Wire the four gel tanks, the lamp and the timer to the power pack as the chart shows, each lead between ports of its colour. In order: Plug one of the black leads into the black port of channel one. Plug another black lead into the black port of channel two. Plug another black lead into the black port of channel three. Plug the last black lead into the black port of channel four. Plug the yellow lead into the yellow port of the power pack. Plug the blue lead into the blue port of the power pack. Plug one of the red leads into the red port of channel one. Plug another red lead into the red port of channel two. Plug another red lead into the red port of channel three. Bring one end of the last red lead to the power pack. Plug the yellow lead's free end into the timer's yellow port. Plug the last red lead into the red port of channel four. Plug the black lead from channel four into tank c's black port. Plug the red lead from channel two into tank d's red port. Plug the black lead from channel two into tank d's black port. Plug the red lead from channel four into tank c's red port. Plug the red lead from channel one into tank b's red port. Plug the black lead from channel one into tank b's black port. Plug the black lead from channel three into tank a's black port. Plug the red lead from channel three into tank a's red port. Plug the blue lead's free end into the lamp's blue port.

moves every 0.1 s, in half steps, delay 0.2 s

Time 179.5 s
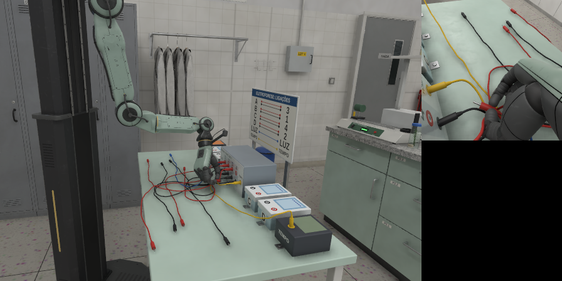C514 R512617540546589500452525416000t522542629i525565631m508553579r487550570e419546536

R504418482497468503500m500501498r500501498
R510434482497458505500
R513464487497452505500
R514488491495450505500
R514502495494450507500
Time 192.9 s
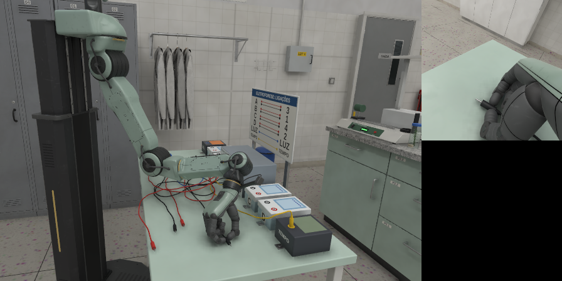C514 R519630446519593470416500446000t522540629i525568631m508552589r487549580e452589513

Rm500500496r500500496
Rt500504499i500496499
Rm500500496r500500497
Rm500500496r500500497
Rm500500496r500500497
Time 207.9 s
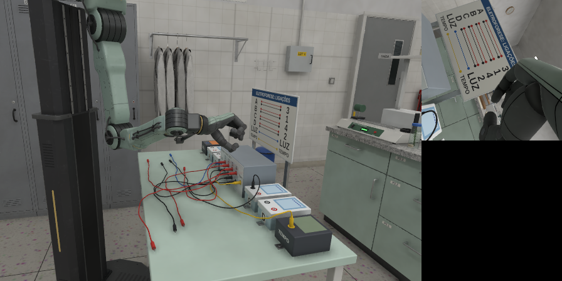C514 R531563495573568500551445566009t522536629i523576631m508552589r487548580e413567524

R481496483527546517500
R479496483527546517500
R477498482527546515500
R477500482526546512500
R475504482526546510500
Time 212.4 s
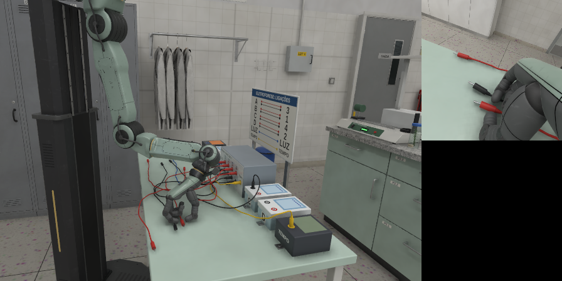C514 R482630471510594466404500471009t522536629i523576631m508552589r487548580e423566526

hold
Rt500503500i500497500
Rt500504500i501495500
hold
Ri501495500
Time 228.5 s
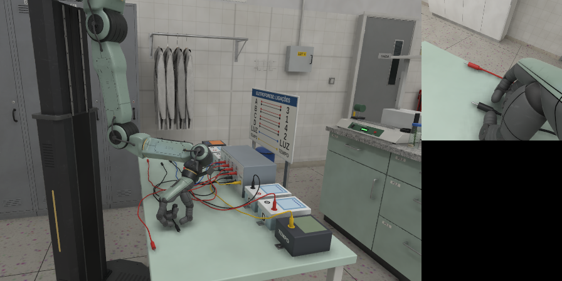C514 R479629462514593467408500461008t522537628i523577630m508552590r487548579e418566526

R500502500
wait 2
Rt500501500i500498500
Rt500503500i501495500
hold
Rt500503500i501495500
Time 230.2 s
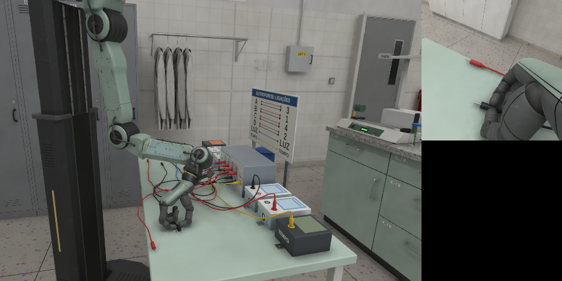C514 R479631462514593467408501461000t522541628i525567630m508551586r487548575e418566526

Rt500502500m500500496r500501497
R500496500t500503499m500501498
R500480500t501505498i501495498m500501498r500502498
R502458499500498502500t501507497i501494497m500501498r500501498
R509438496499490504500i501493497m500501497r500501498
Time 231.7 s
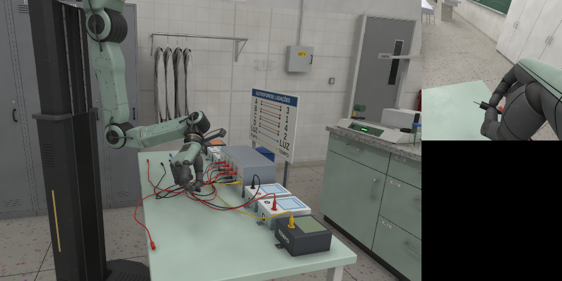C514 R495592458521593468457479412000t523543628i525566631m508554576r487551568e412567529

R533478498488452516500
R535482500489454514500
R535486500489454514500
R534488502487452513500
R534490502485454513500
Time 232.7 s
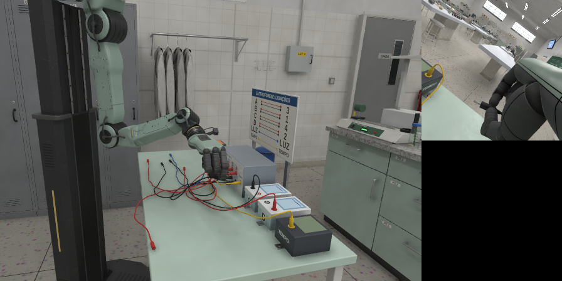C514 R514583459522591464548458423000t523543628i525566631m508554576r487551568e406567530

R535502510479456511500
R534504512477456509500
R534506514477456509500
R534506514475458509500
R535508516473460508500
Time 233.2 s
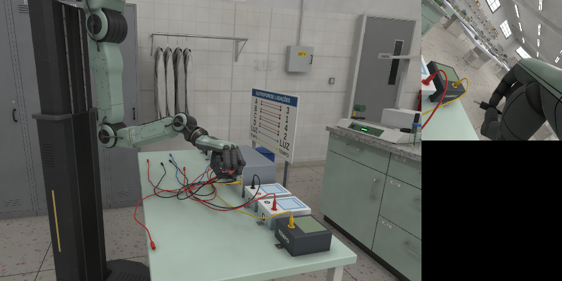C514 R524584461528585455579453461000t523543628i525566631m508554576r487551568e406567531

R535510518473460508500
R535510518473462508500
R533510518474466506500
R532512520474466504500
R532512522472466504500
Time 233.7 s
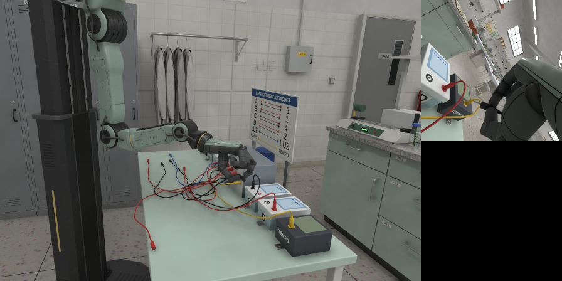C514 R534585466539575446590456504000t523543628i525566631m508554576r487551568e408567529

R532514522472468504500
R534514522472468504500
R534514522471468501500
R534514522471470501500
R531516524471470501500
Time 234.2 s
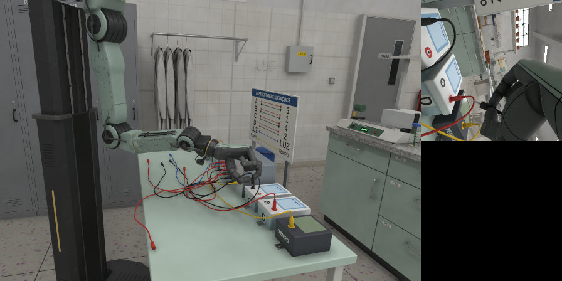C514 R544588472554560441584466542000t523543628i525566631m508554576r487551568e411567528

R531516524471470501500
R530518521469472499500
R530518521470472497500
R530518521470472497500
R528518521470474497500t501516492i503484490
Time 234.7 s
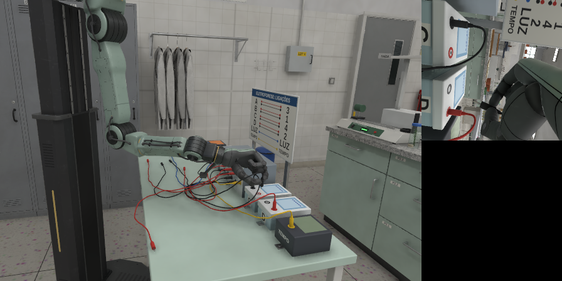C514 R553592478570543443568483571000t523543628i525566631m508554576r487551568e416567525

R521526517476478498500
R512532509484486498500t501515493i503485491
R505524503492494498500t501512494i501487493m500501499r500501499
Rt501508496i501491495
R500500500500498500500
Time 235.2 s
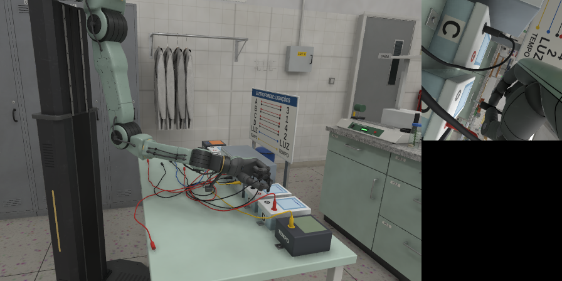C514 R559598482580530448556497583000t522543629i525566631m508554576r486552567e421566523

hold
hold
hold
hold
hold
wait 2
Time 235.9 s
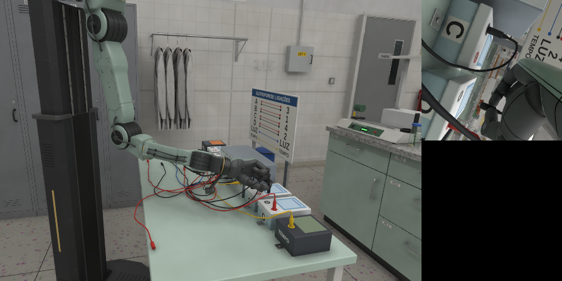C514 R559598482580530448555497583000t523543629i525566631m508555575r486552567e421566523

hold
hold
hold
hold
hold
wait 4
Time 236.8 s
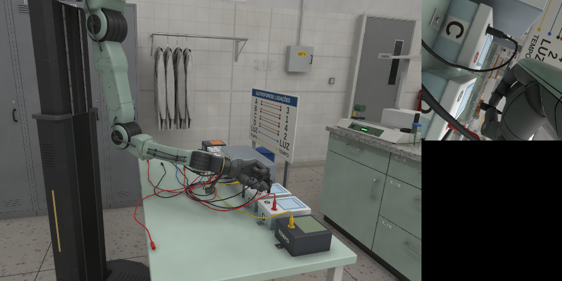C514 R559598482580530448555497583000t523543629i525566631m508555575r486552567e421566523

R500514502501500502500
R499526504
R500524502
R500516500
R498512500500500502500
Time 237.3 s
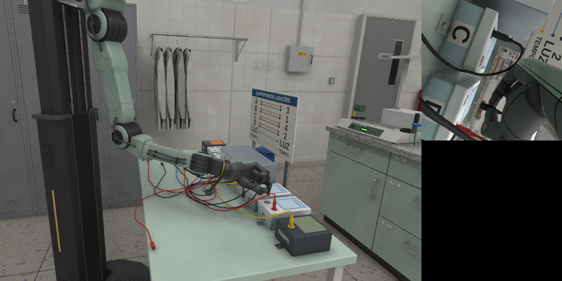C514 R559603483580531449555497583000t523543629i525566631m508555575r486552567e422566523

R498510500
R500508500
R502508500
R500508500
R500508500t501509496
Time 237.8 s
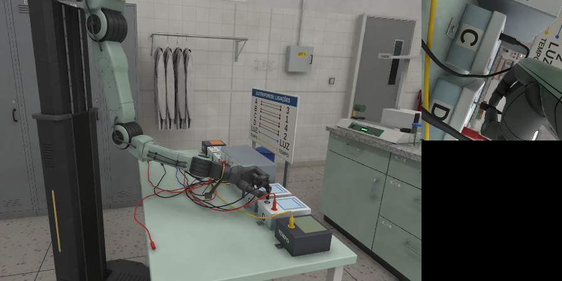C514 R559605482580532448555497583000t522542629i525566631m508555575r486552567e422566522

R500508500t501511495i502489494
Rt501512494i502487493
Rt502514493i503486491
Rt502516492i503484490
Rt503517491i504483489
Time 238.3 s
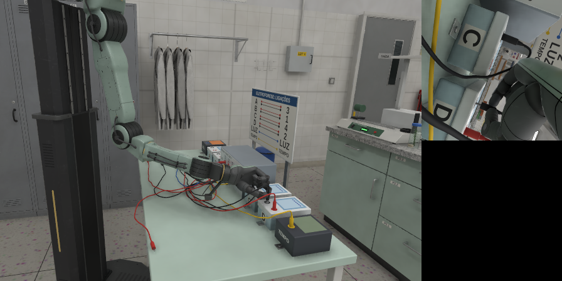C514 R559606482580532449555497583000t522543629i524566632m508555575r486552567e423565522

R500510500
R500516500
R498518500
R498518500
R498520500
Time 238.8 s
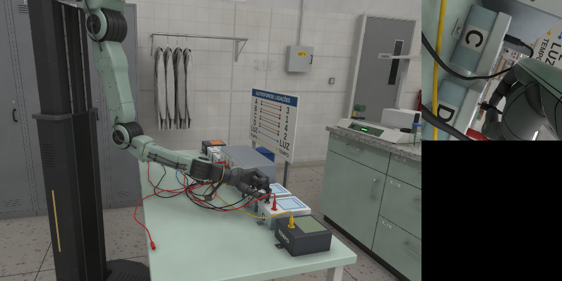C514 R559607482580531448555497583000t522543629i524566632m508555575r486552567e423565522

R498524500
hold
R500516500
R500516500
hold
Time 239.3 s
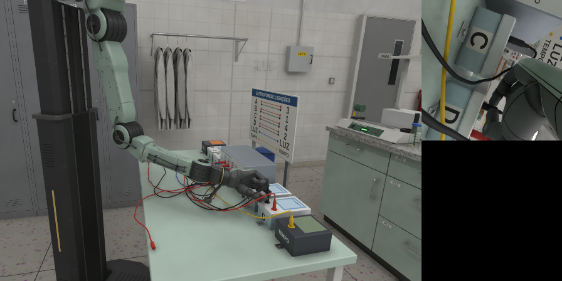C514 R558609482580531449555497583000t521543628i524567632m508555575r486552567e423565522

R500518500
hold
R500512500
R500508500
R502506500
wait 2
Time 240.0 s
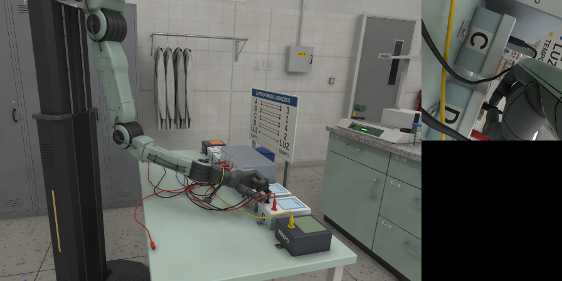C514 R558609482580532449555497583000t520543628i524566632m508555575r486552567e423565522

R500504500t503514493i503485491m500499502r500499501
R500500500t502506497i501495495m500499506r500498505
Rt502497500i500506498m500499508r500498507
R498500501t501493501i498510499m500498510r500496509
R483494512t501492501i499510500m499499508r500498508
R468484521500502500500i499506501m499500506
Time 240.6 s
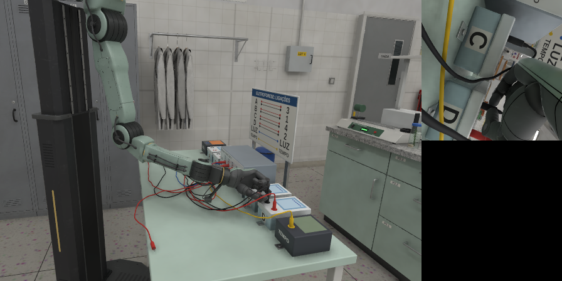C514 R558608482580532449555497583000t522542628i525569630m508553582r487550573e423566522

R454468522506506499500t500499500
R443456514513510499500
R448456494520518501500
R457460474529526501500i500499500
R463466465533528501500
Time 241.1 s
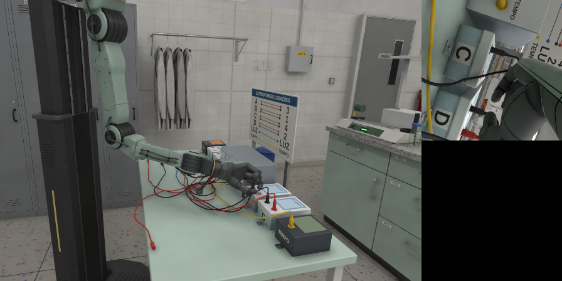C514 R547601486576536446560492580010t522536629i523578631m508552590r487548579e409567529

R463472465533528501500
R463474465531530499500
R461476466531532499500
R461480466531532499500
R459482464531532497500
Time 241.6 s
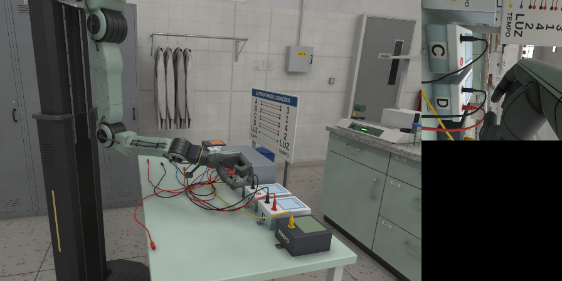C514 R535593476560554442579471555009t522536629i524577631m508552590r487548579e402567533

R459482464531532497500
R459484466531534497500
R457486465530536497500
R456488467530536497500
R458488468530538495500
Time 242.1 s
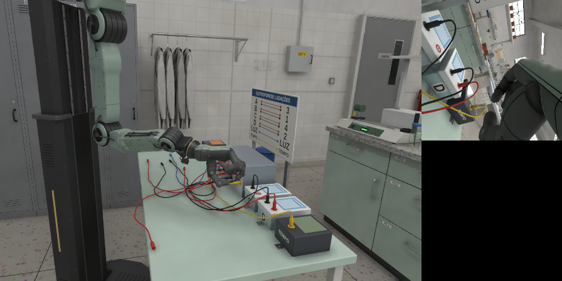C514 R524589467546569444588458521009t522536629i524577631m508552590r487548579e399567535

R458488468530538495500
R456488469528540494500
R453490471528544494500
R453492473528546492500
R453492473527546492500
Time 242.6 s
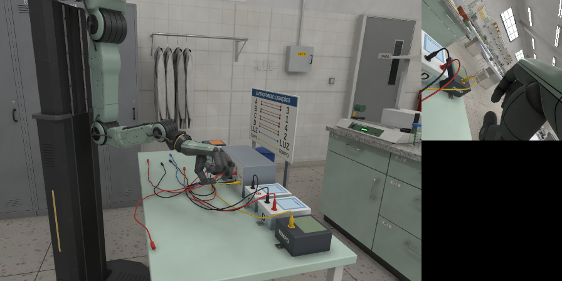C514 R510586458530584454584454471009t522536629i524577631m508552590r487548579e396567538

R454494475525546491500
R456496479523546491500
R457496482521548489500
R457498484521548489500
R456500486519548490500
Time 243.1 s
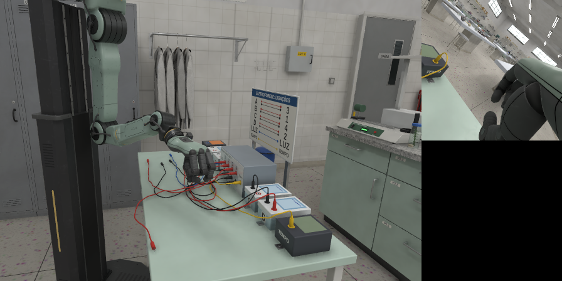C514 R496584452521591465557459428009t522536629i524577631m508552590r487548579e395566538

R458500488517550490500
R460500489515550487500
R459502490515548487500
R459502492515550489500
R460502495513550489500
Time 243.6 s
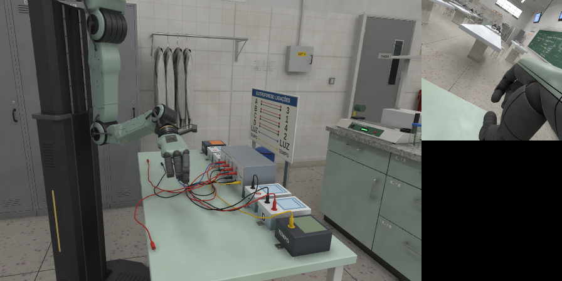C514 R484584448520594472511469405009t522536629i524577631m508552590r487548579e397567536

R462504497511550486500
R462506497511550486500
R461506499511550488500
R461504499509550488500
R463506502509550488500
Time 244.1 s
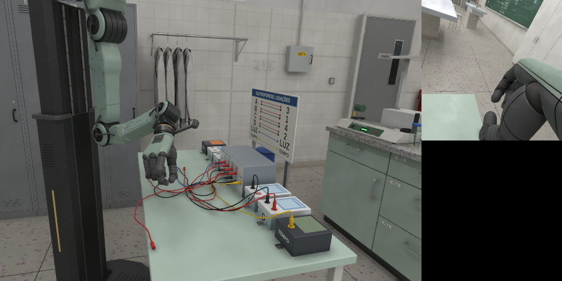C514 R472584447520594473462482409009t522536629i524577631m508552590r487548579e401567534

R465506502509550490500
R469506503509548490500
R470504503509544490500
R476502505506536493500
R483502504505528495500
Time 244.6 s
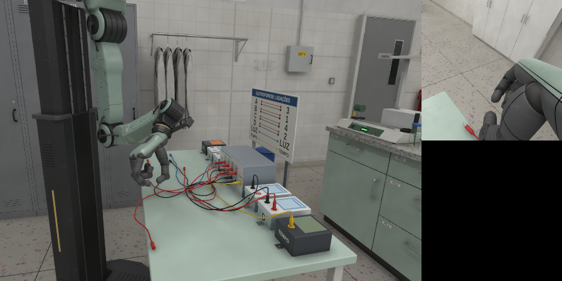C514 R462585447519593470423495437009t522536629i524577631m508552590r487548579e406567530

R491502502502516499500
R498502500502504500500
R500502500502500500500
hold
hold
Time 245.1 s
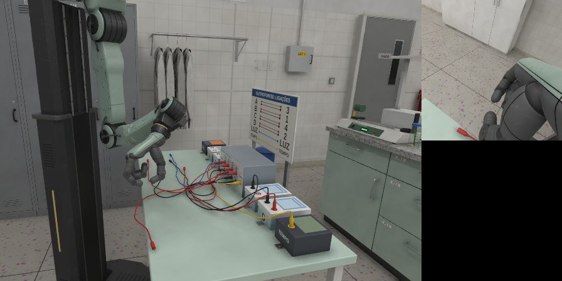C514 R458585447517593469413500451009t522536629i524577631m508552590r487548579e408567529

R502508500e500508500
R502520500e500520500
R500532500e500532500
R500542500e498538501
R500548500e497540503
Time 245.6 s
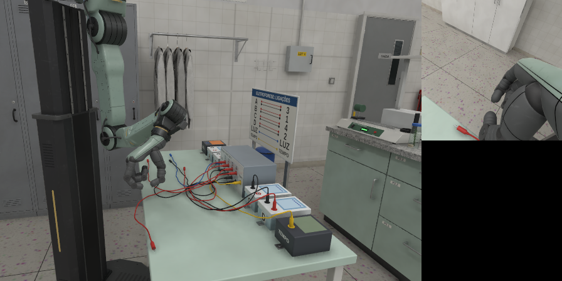C514 R459590447517594469413500451009t522536629i524577631m508552590r487548579e408571529

R500546500e498540501
R500542500e500540502
R500540500e500540500
R500540500e500540500
R500538500e500540500
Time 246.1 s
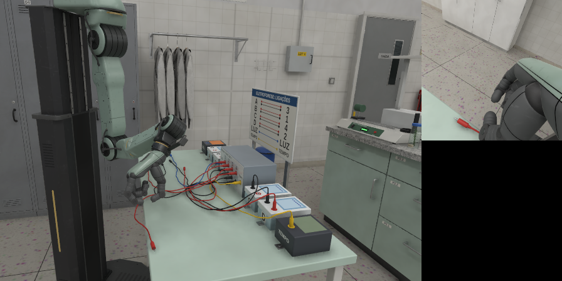C514 R459603447517593469413500451009t522536629i524577631m508552590r487548579e408582529

R500536502e500540500
R500538502e500540500
R500540500e500540500
R500540500e500540500
R500538500e500540500
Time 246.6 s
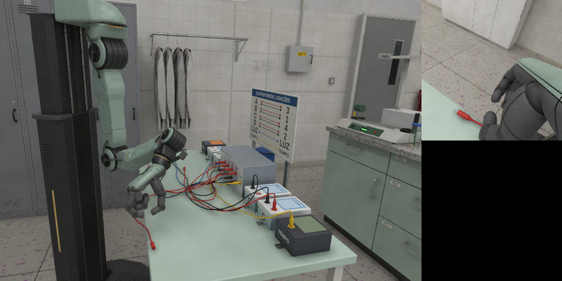C514 R459612447517594469413500451009t522536629i524577631m508552590r487548579e408591529

R500530500e502540499
R500518500e505532497
hold
hold
hold
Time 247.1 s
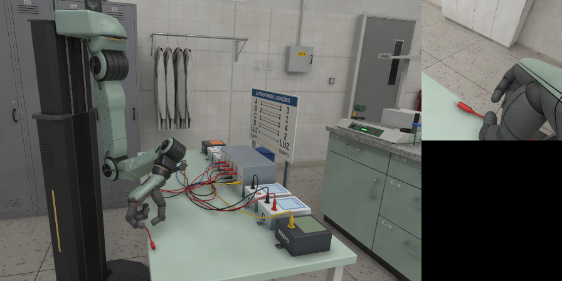C514 R459620447517593469413500451009t522536629i524577631m508552590r487548579e409602529

hold
hold
R507510487
R514520475
R518524467
R518526465
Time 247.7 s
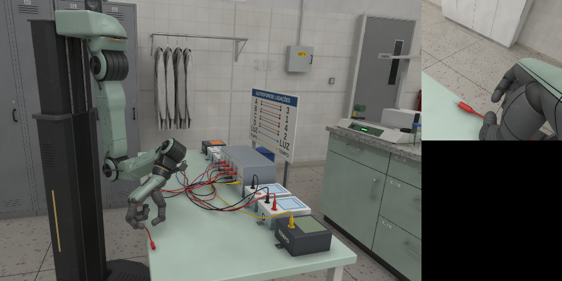C514 R460622445517594469413500451009t522536629i524577631m508552590r487548579e410602527

R515528471
R511524480
R505520489
R501516494
R500510498
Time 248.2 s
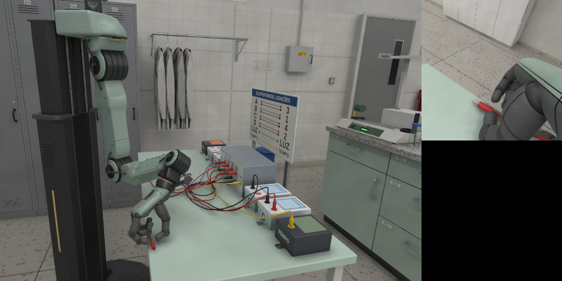C514 R464629438517594469413500451009t522536629i524577631m508552590r487548579e414602524

hold
hold
Rt500502500i501496500
R500502500t500504500i501495500
Ri500499499
hold
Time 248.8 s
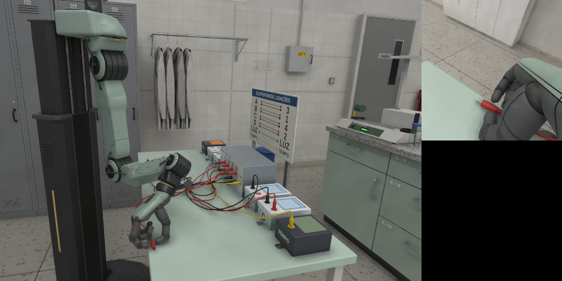C514 R463630437517594469413500451007t523538629i524576631m508552590r487548579e413602525

hold
hold
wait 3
Rt500496500
Rt500498499i500497499m500500497r500500498
Rt500500499m500500496r500500496
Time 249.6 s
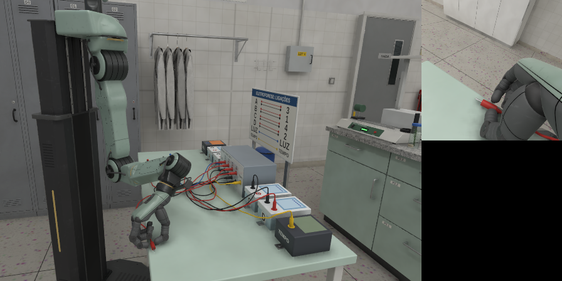C514 R464631437517594469413500451004t523541628i524576630m508553590r487548579e413602525

Ri500497499
Rt500502500i500498500m500500496r500500496
Ri500498500m500500496r500500497
Rt500499502i500501502m500500504r500500505
Rt499502501i500498501m500500506
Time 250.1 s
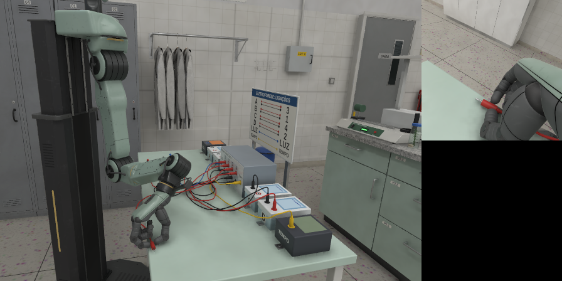C514 R464631437517594469413500451002t523541627i524572629m508553583r487548574e413602525

Rt499503501i500496501
Rt499504501
Rt500499501i500499500
Rt500501499i500498498m500500499r500500499
Rt501502498i501497497m500500496r500500496
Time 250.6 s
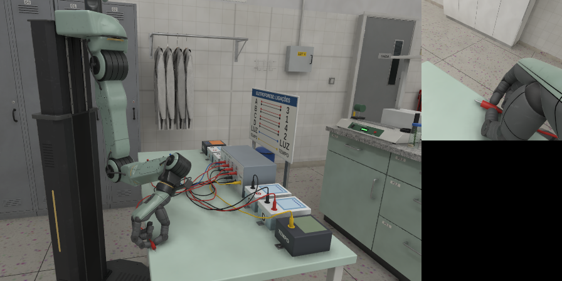C514 R464630437517593469413500451000t522543629i524570631m508552589r487548580e413602524

Ri501497498
Rt500503499m500500496r500500496
Ri500497499m500500496r500500497
Rt500502500i500498500m500500496r500500497
Rt500501500m500500497r500501497
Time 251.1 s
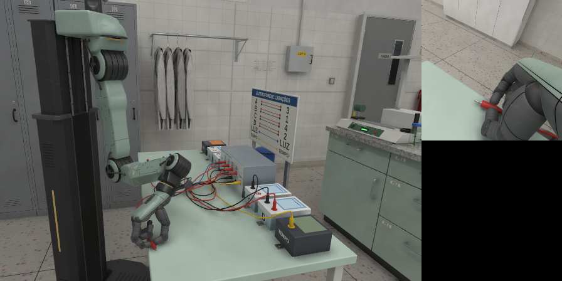C514 R464631437517594469413500451000t522543628i525569630m508553584r487549575e413602525

R500492500t501503499i501497499
R500474500t501506498i501494497m500500499r500501498
R504452499498494500500t501507497m500501497r500501498
R511434498496486501500i501493497r500501497
R518420500494474501500m500501497
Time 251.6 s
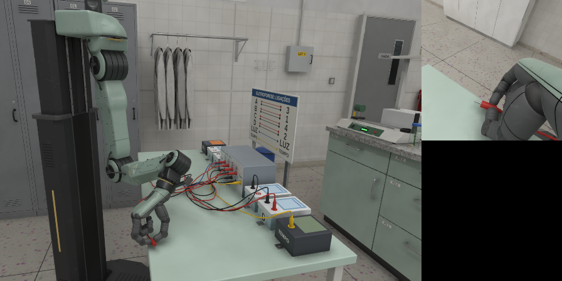C514 R464625437518593469414500449000t522544628i525568630m508553580r487550571e414602524

R526416504491460502500t501507497r500501498
R530420505487454503500t501509496i501491495m500500498
R529426507487452503500t502511495i502490494
R531436509486452505500t502512494i502489493
R533446510486452505500t502513493i502488493
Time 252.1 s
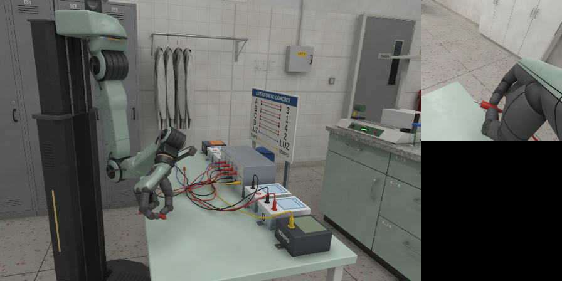C514 R471603438527591469438492422000t522544628i525568630m508554576r486551568e414602525

R533454510486452505500t503515492i503486492
R532458512485452505500
R532464514485452505500
R533470516484452507500t502515492
R535474516482454506500
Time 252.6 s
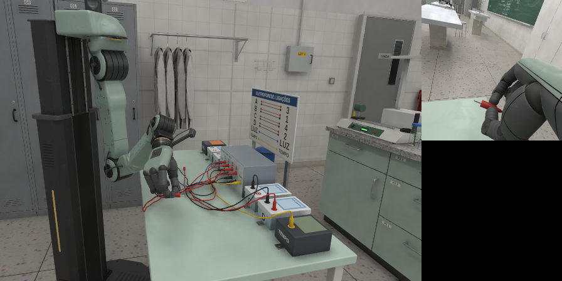C514 R480590441535589471475479405000t523545628i526568630m508554576r486551568e411602527

R535478518482454506500
R534482520482452506500
R534484520482454506500
R536486523480454506500
R538488523478454505500
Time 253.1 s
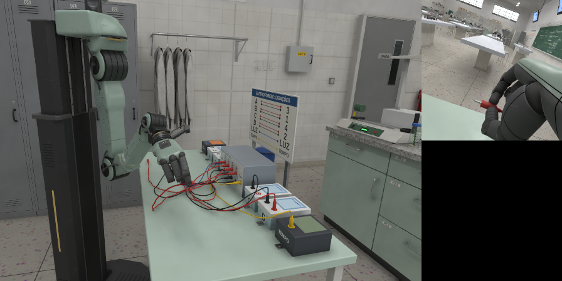C514 R491583447541587473525462411000t523545628i526568630m508554576r486551568e406602530

R537492525478454505500
R537494527479456503500
R537496527479456503500
R537498527477456503500
R536498529475456500500
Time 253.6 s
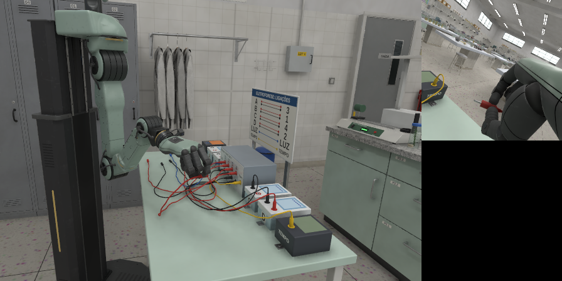C514 R500580453546585474558449436000t523545628i526568630m508554576r486551568e405602531

R538502531475456500500
R538504531475456500500
R536504529474458498500
R536506529474458498500
R536508531474458498500
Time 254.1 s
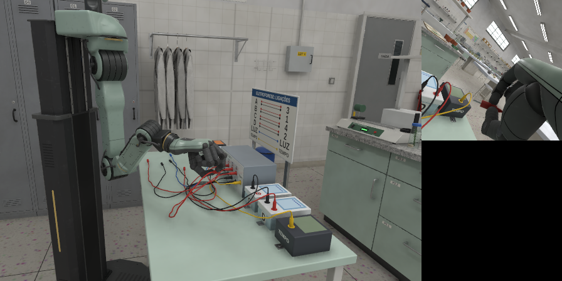C514 R512580463557578474577439484000t523545628i526568630m508554576r486551568e407602529

R536508531474456496500
R534510532475456494500
R534510531473458492500
R534514531473458492500
R532514530473458492500
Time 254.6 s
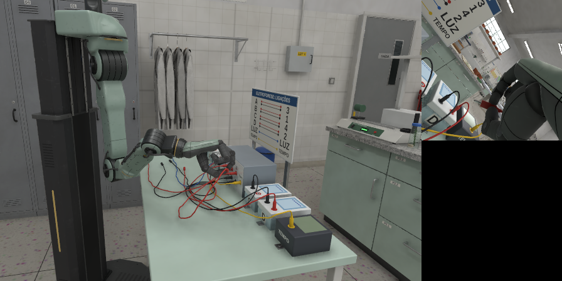C514 R523582472569569479571438532000t523545628i526568630m508554576r486551568e411602524

R532516530474458490500
R532516530474460488500
R532516530474460488500
R530516530474460488500
R531516528475460486500
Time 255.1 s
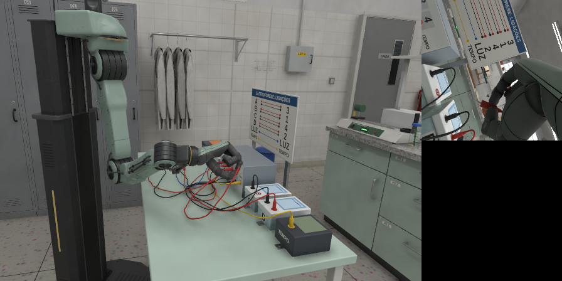C514 R532585481582556491545446571000t523545628i526568630m508554576r486551568e419600517

R531518528475460486500
R532518528473460485500t503515492
R532518528473460483500
R532518530475460482500
R532518528475460482500
